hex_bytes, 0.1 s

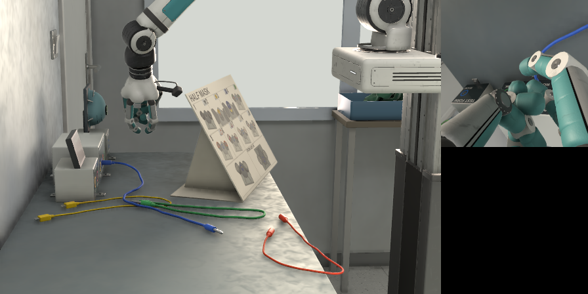R -202 366 1887, -1 94 35, -94 11 -31, 24, tips 0 31 91, 22 -7 146, 13 18 147, 7 -4 126, 18 3 107. Base. Camera 515, 0 22 98, 100 -1 0

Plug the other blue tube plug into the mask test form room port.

8B07FD7E487483A93FD40800800800800800800800800800800800800800800800800800800
